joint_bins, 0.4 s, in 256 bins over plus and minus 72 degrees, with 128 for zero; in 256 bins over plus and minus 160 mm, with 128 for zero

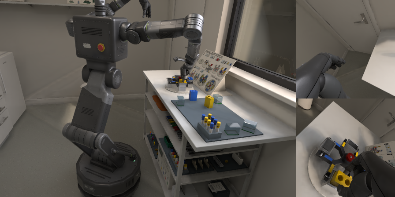R joints 27 103 -64 111 -60 18 137, 315 -457 928, 0 1 -100, 89 46 0, 13, tips 15 26 124, 15 65 125, 7 45 63, -10 42 56, -22 41 51. L joints 106 -4 -57 68 55 -111 59, 499 -70 1339, 0 0 -100, -100 0 0, 96, tips 15 12 123, 21 -106 124, 4 -106 125, -13 -107 122, -28 -104 102. Torso joints 376. Base. Camera -1015 -754 1367, 84 36 -41, 41 -91 4

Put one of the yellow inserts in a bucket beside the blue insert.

127 127 128 127 127 127 128 0 128 128 128 128 128 128 128 128 128 128 128 128 128 128 128 128 128 128 128 128 128 128 255 128 128 128 128 128 128 128 128 128 128 128 128 128 128 128 128 128 128 128
